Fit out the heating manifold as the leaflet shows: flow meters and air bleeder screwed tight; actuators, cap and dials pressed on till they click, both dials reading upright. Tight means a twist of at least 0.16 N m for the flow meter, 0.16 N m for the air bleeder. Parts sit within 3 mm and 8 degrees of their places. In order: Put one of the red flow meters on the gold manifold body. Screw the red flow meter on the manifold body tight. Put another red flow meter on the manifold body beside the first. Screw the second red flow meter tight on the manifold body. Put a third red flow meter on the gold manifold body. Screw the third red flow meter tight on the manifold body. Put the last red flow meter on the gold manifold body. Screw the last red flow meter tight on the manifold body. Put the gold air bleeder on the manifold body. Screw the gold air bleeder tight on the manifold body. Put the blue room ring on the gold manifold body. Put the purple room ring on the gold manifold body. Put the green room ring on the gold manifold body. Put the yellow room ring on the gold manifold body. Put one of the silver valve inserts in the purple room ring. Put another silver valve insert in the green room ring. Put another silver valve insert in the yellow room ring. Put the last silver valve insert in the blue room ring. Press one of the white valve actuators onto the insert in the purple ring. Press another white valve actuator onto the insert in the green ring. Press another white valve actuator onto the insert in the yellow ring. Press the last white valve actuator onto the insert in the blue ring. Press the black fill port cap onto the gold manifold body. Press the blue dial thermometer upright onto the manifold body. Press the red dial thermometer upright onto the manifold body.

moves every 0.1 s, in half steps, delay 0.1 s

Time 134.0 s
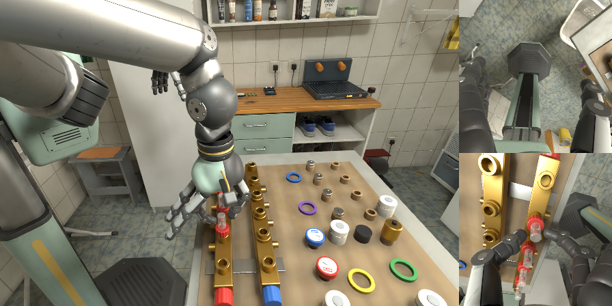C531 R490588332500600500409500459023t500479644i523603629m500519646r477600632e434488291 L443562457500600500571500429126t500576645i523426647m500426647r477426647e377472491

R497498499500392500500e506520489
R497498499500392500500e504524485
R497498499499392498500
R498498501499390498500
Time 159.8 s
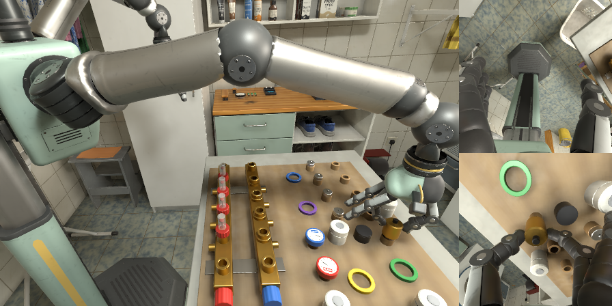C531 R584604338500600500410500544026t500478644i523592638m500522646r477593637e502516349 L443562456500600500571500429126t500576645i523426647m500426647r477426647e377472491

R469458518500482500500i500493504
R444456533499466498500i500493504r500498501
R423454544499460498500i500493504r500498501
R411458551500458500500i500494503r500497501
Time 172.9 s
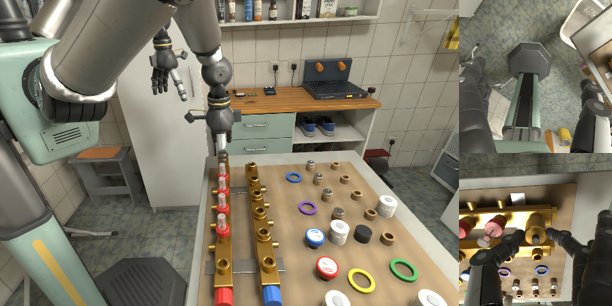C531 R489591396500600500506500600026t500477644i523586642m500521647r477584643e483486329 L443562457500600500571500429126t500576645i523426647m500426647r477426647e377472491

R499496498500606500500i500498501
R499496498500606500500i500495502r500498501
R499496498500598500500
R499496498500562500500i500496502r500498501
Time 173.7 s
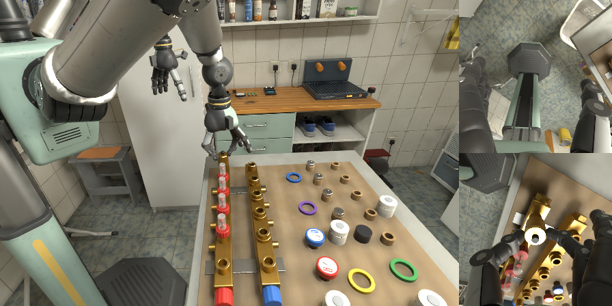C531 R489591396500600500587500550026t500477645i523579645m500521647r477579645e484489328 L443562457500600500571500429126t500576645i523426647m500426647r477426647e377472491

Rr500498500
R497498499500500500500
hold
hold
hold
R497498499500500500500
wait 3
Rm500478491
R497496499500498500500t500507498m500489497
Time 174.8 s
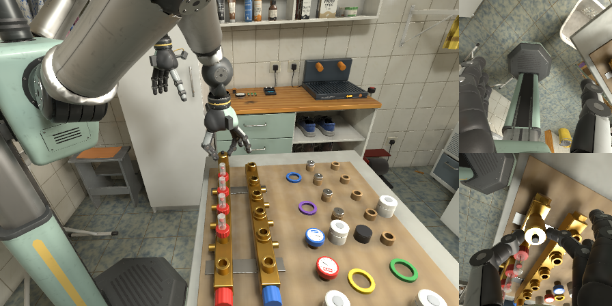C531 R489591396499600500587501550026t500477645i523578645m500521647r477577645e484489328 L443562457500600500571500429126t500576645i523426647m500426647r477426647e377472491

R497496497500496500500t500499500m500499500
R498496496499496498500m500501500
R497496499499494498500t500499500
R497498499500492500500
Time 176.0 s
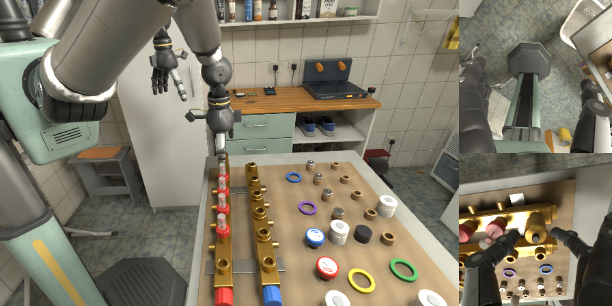C531 R489591396500600500493500600043t500469645i523595635m500530647r477598632e483486329 L443562457500600500571500429126t500576645i523426647m500426647r477426647e377472491

R497498499499396498500
R496498502499392498500i500505496
R496498502500392500500i500504496
R497498499500394500500i500504496
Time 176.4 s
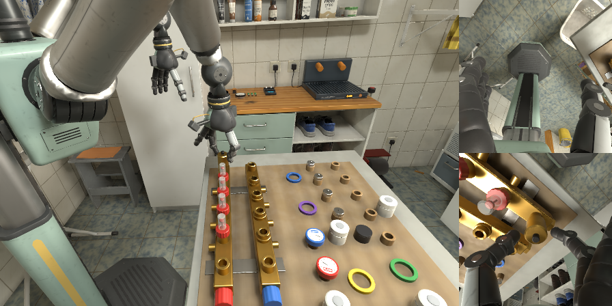C531 R489591396500600500424500565042t500469645i523599632m500529647r477602629e482484330 L443562456500600500571500429126t500576645i523426647m500426647r477426647e377472491

R497498499499396498500
R497498499499392498500i500502498
R496496502499394498500
R496496502500394500500
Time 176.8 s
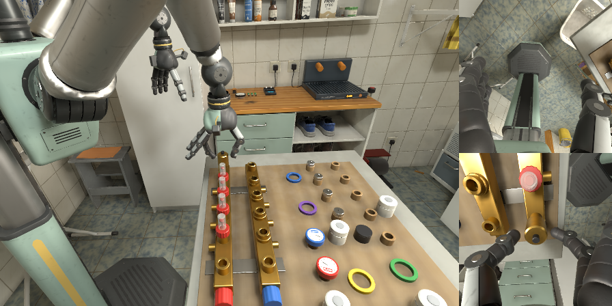C531 R489591396500600500400500491042t500469645i523598633m500529647r477602629e481482331 L443562456500600500571500429126t500576645i523426647m500426647r477426647e377472491

R497498499500394500500i500505495
R497502499502396499500
R497504499501402497500
R497502499499438498500
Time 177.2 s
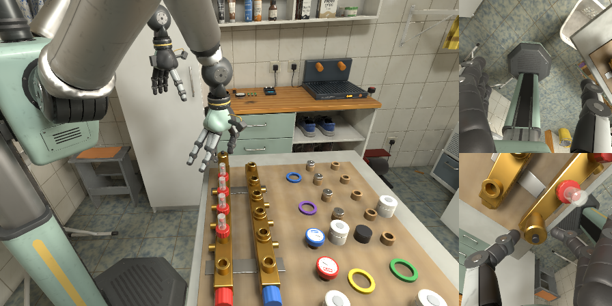C531 R489591396500600500437500423042t500469645i523598633m500529647r477602629e480481331 L443562457500600500571500429126t500576645i523426647m500426647r477426647e377472491

R497500499500478500500
R497498499500496500500
hold
Rt500502500m500498500
R496498500500502500500t500505500m500494500
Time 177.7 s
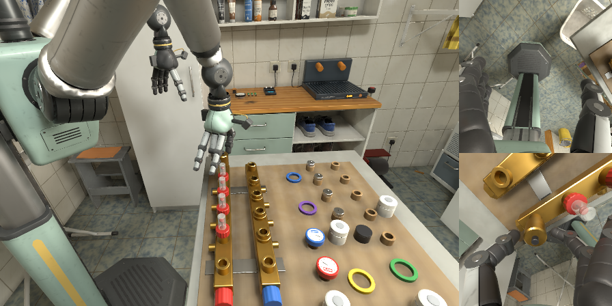C531 R490592396500600500452500412042t500469645i523598633m500529647r477602629e480480332 L443562457500600500571500429126t500576645i523426647m500426647r477426647e377472491

R496496502t500505500
R496496502500504500500t500505500m500494500
R496496502500506500500t500505500m500495500
R496496500500508500500t500505500
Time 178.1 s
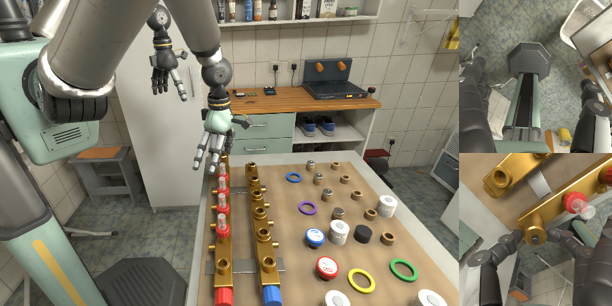C531 R489592396500600500451500413032t500473645i523598633m500524647r477602629e479480332 L443562456500600500571500429126t500576645i523426647m500426647r477426647e377472491

R497496499500518500500t500508497i500503497m500487495r500498502
R497498499500552500500t500516494i500501500m500474489r500494505
R497498499500586500500t500520491i500497502m500469485
R497496499500602500500t500519493i500495504m500471487r500494505
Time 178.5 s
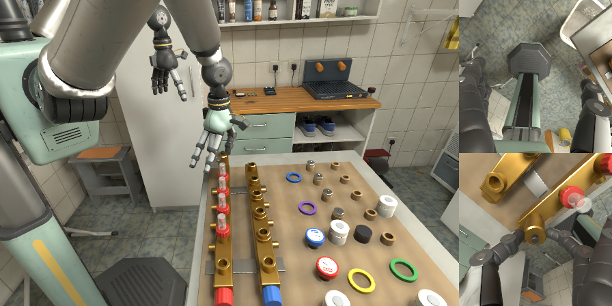C531 R489591396500600500434500425027t500476645i523597634m500521646r477601631e480481331 L443562457500600500571500429126t500576645i523426647m500426647r477426647e377472491

R498496501500608500500t500520492i500494505m500470486r500494505
R498496501500606500500i500493505m500469486r500494505
R497496499500606500500i500495503r500493505
R497496499500606500500
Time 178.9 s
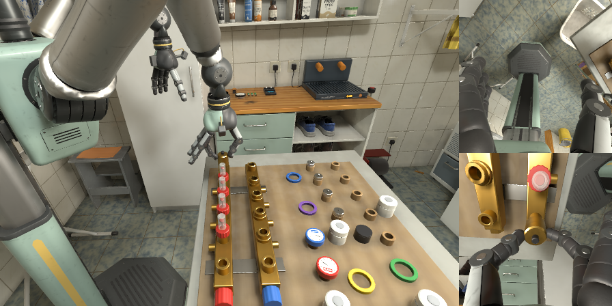C531 R489592396500600500400500494026t500477644i523591638m500521646r477593637e481483331 L443562456500600500571500429126t500576645i523426647m500426647r477426647e377472491

R497496499500606500500i500496502
R497496499500608500500i500495503r500498501
R497496499500606500500i500494503
R497496499500606500500t500519493i500495503r500498501
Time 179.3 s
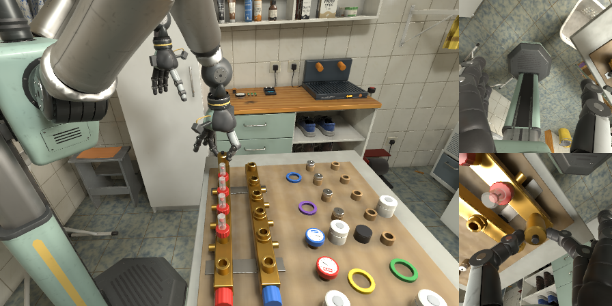C531 R489592396500600500426500567026t500477644i523586641m500521646r477588640e482485330 L443562457500600500571500429126t500576645i523426647m500426647r477426647e377472491

R497496499500606500500i500496502m500469486r500497502
R497496499500606500500
R497496499500606500500
R497496499500608500500
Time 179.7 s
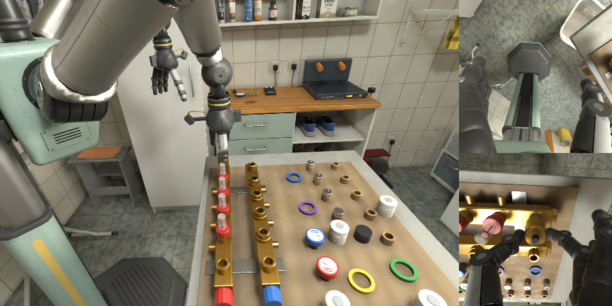C531 R489592396500600500496500600026t500477644i523581644m500521646r477586642e483487329 L443562457500600500571500429126t500576645i523426647m500426647r477426647e377472491

R497496499500608500500i500498501m500470486r500501499
R497496499500606500500
R497496497500598500500r500500499
R497496497500562500500r500498501
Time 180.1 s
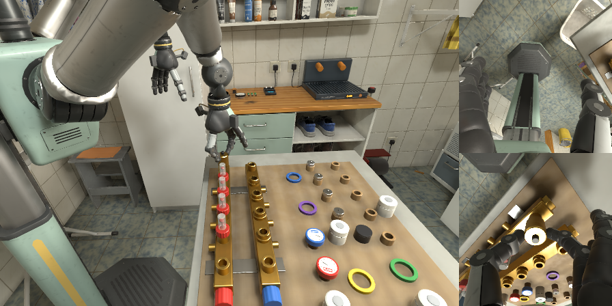C531 R489592396500600500569500572026t500477644i523579645m500521646r477585642e484488328 L443562457500600500571500429126t500576645i523426647m500426647r477426647e377472491

R497496499500522500500r500496502
Rr500495502
hold
Rt500514495m500477491r500499501
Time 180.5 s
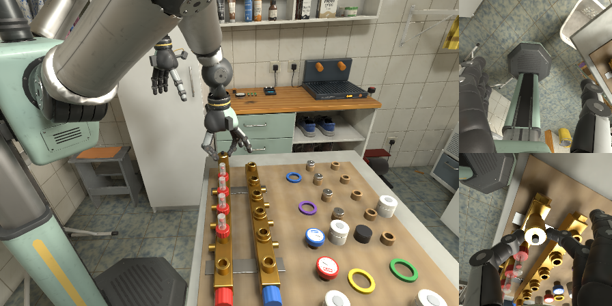C531 R489592396500600500587500550026t500477644i523579645m500521646r477580644e484489328 L443562457500600500571500429126t500576645i523426647m500426647r477426647e377472491

Rt500505499m500492498r500502499
R497496497500498500500t500499500m500501500r500502499
R497496497500496500500
R497496499500494500500t500499500
R497498499500490500500m500500499r500501500
R496498500500480500500t500497500m500502500
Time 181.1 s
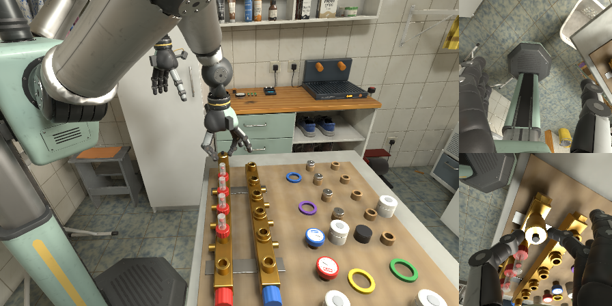C531 R489591396500600500585500553031t500475645i523579645m500523647r477582643e484489328 L443562456500600500571500429126t500576645i523426647m500426647r477426647e377472491

R496498500500446500500t500494500i500508496m500506500r500507496
R496498502500412500500t500494500i500514492m500506500r500512492
R498498501499398498500t500497500i500514492m500504500r500513492
R497498499499396498500i500511492m500501500r500513491
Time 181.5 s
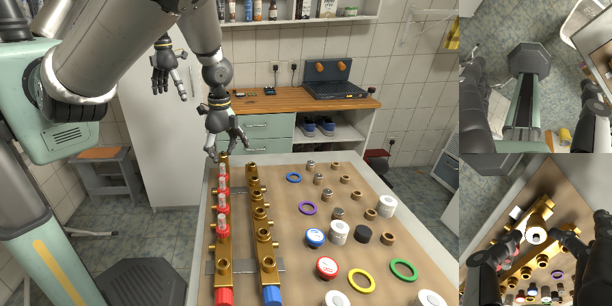C531 R489591396499600500559500581039t500471645i523586642m500528647r477588640e484488328 L443562456500600500571500429126t500576645i523426647m500426647r477426647e377472491

R497496499500394500500i500509493r500509493
R496496500500394500500i500504496
R496498500499394498500i500505496r500503497
R497500499499394498500i500504497
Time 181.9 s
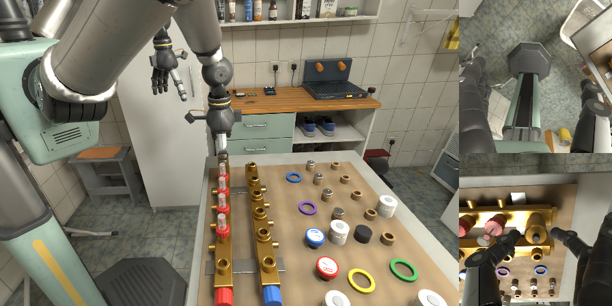C531 R489591396500600500484500599042t500470645i523595635m500529647r477601631e483486329 L443562456500600500571500429126t500576645i523426647m500426647r477426647e377472491

R498498501500394500500i500505496
R498496501500394500500i500504496
R497498499500394500500i500504496
R496498500499394498500i500504496
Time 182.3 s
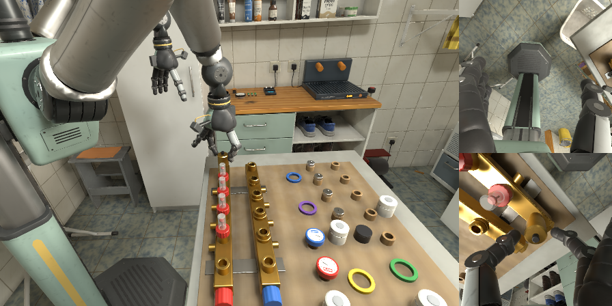C531 R489591396500600500418500557042t500470645i523599632m500529647r477602629e482484330 L443562457500600500571500429126t500576645i523426647m500426647r477426647e377472491

R496498500499394498500i500502498
R496498500500394500500
R498498501500394500500
R498498501501394497500i500505496
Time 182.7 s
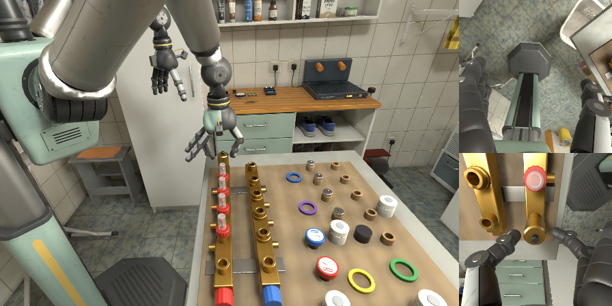C531 R489591396500600500402500481042t500470645i523598634m500529647r477602629e481482331 L443562457500600500571500429126t500576645i523426647m500426647r477426647e377472491

R497500499501394497500
R497502499500402500500i500506494
R497502499500438500500i500503497
Ri500503497
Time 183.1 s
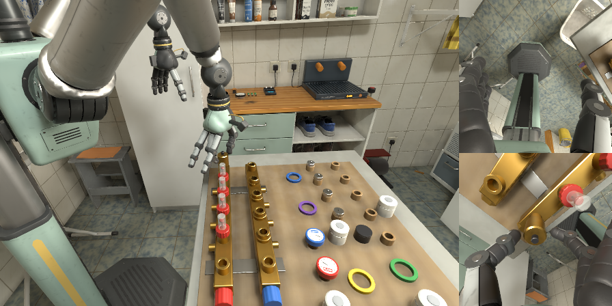C531 R489592396500600500443500418042t500470645i523601631m500529647r477602629e480481331 L443562456500600500571500429126t500576645i523426647m500426647r477426647e377472491

hold
R498498501500500500500
hold
hold
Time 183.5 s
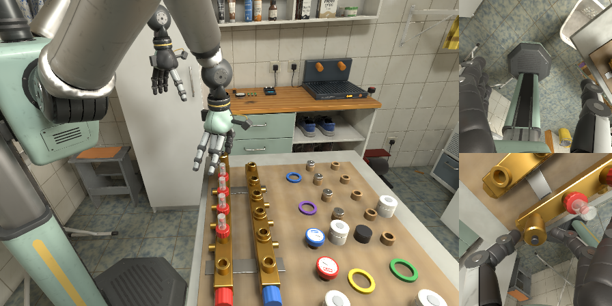C531 R489592396500600500452500412042t500470645i523600631m500529647r477602629e480481331 L443562456500600500571500429126t500576645i523426647m500426647r477426647e377472491

Rt500502500i500502498m500498500
R496496500499502498500t500505500m500495500
R496496500499504498500m500495500
R497496499500506500500t500505500m500495500
R498498501500508500500t500505500m500495500
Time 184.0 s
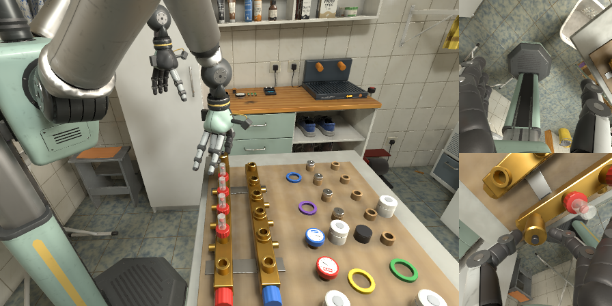C531 R489592396500600500451500413035t500473645i523600632m500526647r477602629e480480332 L443562456500600500571500429126t500576645i523426647m500426647r477426647e377472491

R498498501500518500500t500501500m500498500
R497498499500552500500t500508497i500501499m500486495r500497502
R496498500500586500500t500517494i500498501m500474489r500494505
R496498500500604500500t500522491i500495504m500467484r500494505
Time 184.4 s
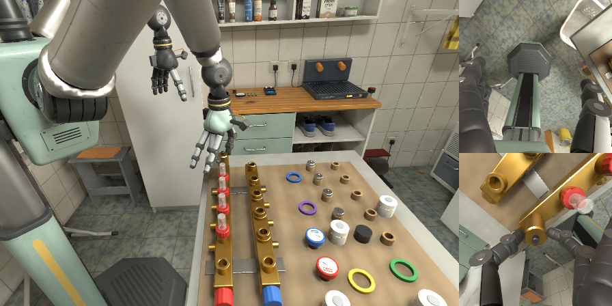C531 R489592396500600500434500425029t500476645i523599632m500523647r477601630e480481332 L443562457500600500571500429126t500576645i523426647m500426647r477426647e377472491

R498496501500608500500i500495504r500494505
R498496501501606502500t500523491i500496503m500467484r500494505
R498496501502606499500t500522491i500497502r500493505
R498496501500608500500r500493504
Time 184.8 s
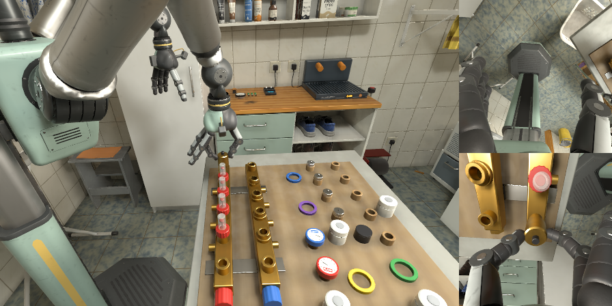C531 R489592396500600500400500493026t500478644i523592638m500521646r477594636e481483331 L443562456500600500571500429126t500576645i523426647m500426647r477426647e377472491

R498496501500606500500i500499501r500493504
R498496501500606500500r500493504
R498496501500606500500r500493504
R498496501500606500500r500493504
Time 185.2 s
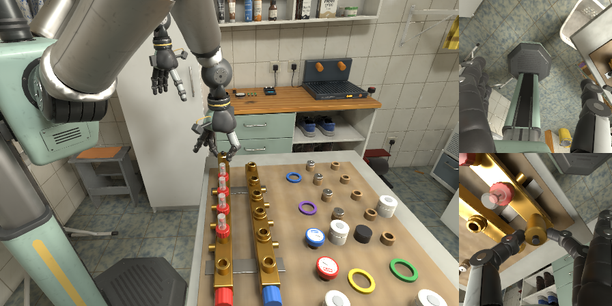C531 R489592396500600499426500567026t500478644i523588640m500521646r477586641e482485330 L443562456500600500571500429126t500576645i523426647m500426647r477426647e377472491

R498496501502606499500
R500496500502608499500r500496502
R500496500500606500500
R500496500500606500500
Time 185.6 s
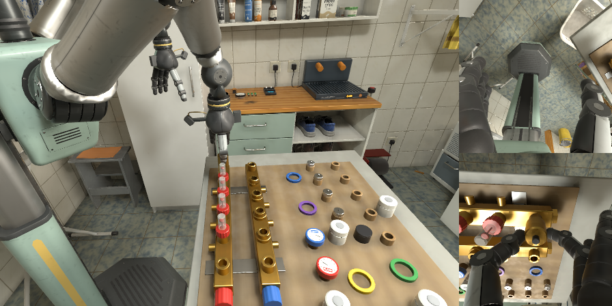C531 R489592396500600500497500600026t500478644i523589640m500521646r477579645e483487329 L443562456500600500571500429126t500576645i523426647m500426647r477426647e377472491

R500496500500606500500
R499496498500606500500
R499496498500598500500
R499496498500560500500
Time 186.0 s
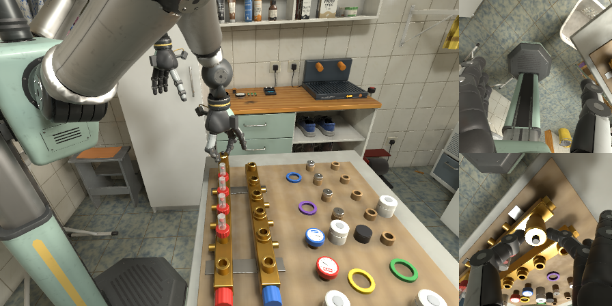C531 R489592396499600500576501565026t500478644i523589640m500521646r477578645e484489328 L443562457500600500571500429126t500576645i523426647m500426647r477426647e377472491

R499496498500522500500
hold
hold
R497498499500500500500
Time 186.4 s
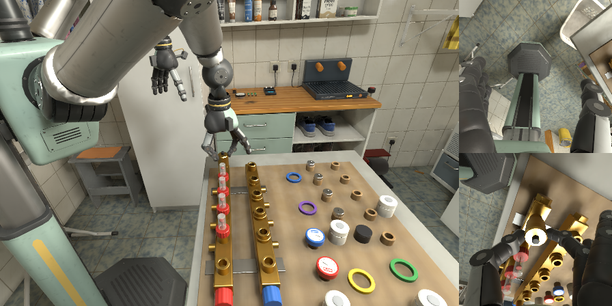C531 R489592396499600500587501550026t500478644i523589640m500521646r477578645e484489328 L443562457500600500571500429126t500576645i523426647m500426647r477426647e377472491

hold
hold
hold
R497498499
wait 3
R497496499t500515494m500476490
R499496498499498498500t500505499m500492498
R498496496499496498500t500499500m500500501
R498496496500494500500m500501500
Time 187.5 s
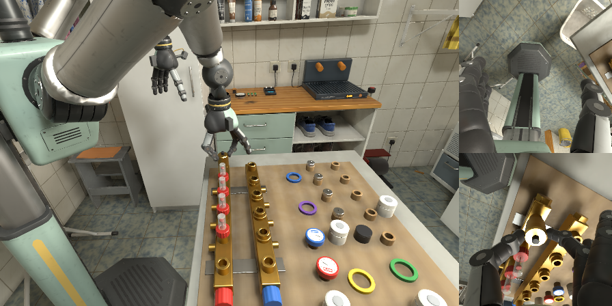C531 R489592396499600500586501551027t500477644i523589640m500521646r477578645e484489328 L443562457500600500571500429126t500576645i523426647m500426647r477426647e377472491

R499496498500492500500t500500499
R497498499500482500500t500499500m500500499
R497498499500448500500t500497500m500503500
R496498502499412498500t500495500i500505496m500506500r500509495
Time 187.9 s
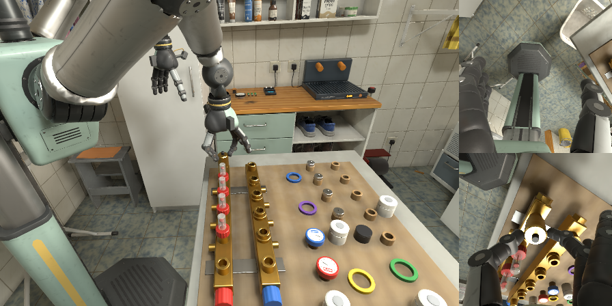C531 R489592396499600500582501558031t500475644i523589640m500524646r477578645e484489328 L443562456500600500571500429126t500576645i523426647m500426647r477426647e377472491

R496498502501396497500t500495500i500507495m500506500r500514492
R496498500500394500500i500510492m500503500r500514492
R497498499500394500500i500508493r500513491
R497498499499394498500r500512491
